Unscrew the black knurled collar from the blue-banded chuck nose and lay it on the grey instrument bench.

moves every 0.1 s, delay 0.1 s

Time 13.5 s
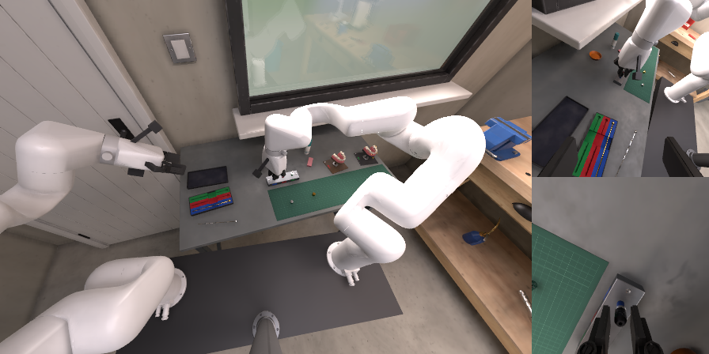C555 R506661368501600500448500586023e603573333 L430611343575562523553463424089e410558226

R501501500500558500500e489481485
R500500500500559500500e487481484
R500500500500559500500e486481483
R500500500500559500500
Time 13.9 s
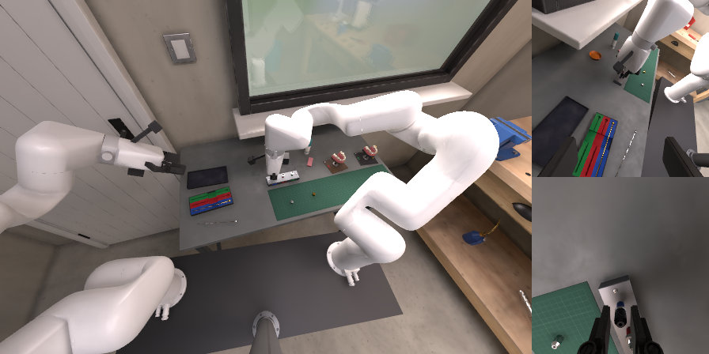C555 R506661368500600500536500593023e598565327 L430611343575562523553463424089e410558226

R500500500500558500500
R500500500501559500500
R500500500501559501500
R500500500500558501500
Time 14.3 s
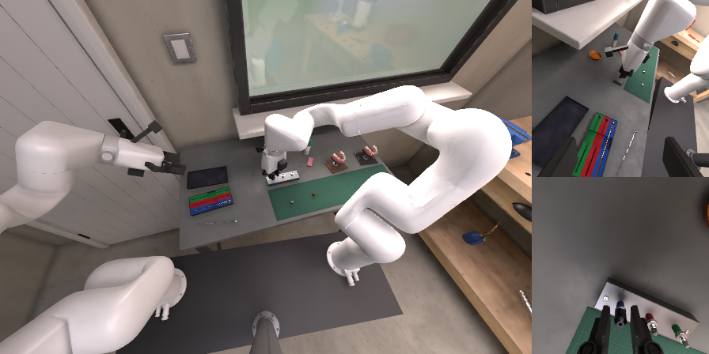C555 R506661368501600500592499540023e590557318 L430611343575562523553463424089e410558226

R500500500500559501500e479487479
R500500501500558500500
R500501500500558500500
R500501500500558500500e478492481
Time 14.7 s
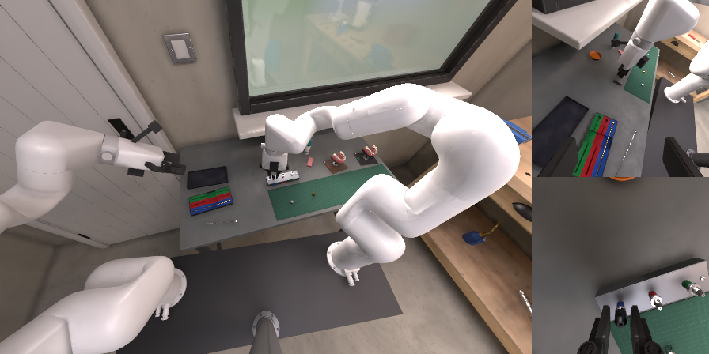C555 R506661368500600500592500461023e580552309 L430611343575562523553463424089e410558226

R501501500500558500500e480494482
R500500500500558500500
R499500499500558500500
R500500500500559500500
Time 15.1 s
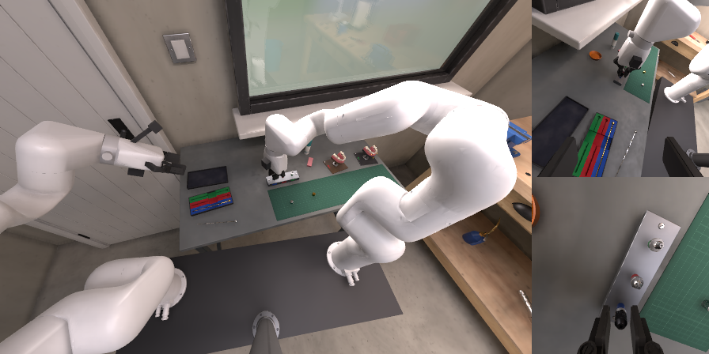C555 R506661368500600500546500411023e572550302 L430611343575562523553463424089e410558227

R501501501500559500500
R499500500500558500500
R500500500500545500500
R501500500501527500500
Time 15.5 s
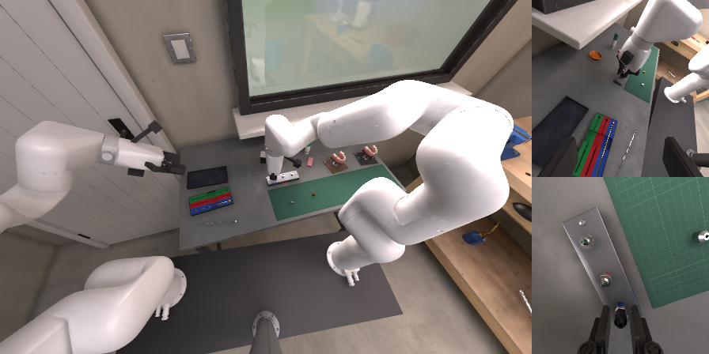C555 R506661368500600500469500405023e568550299 L430611343575562523553463424089e410558226

R500500500500515500500
R500500500500511500500
R499499500500510500500
R500500500500509500500
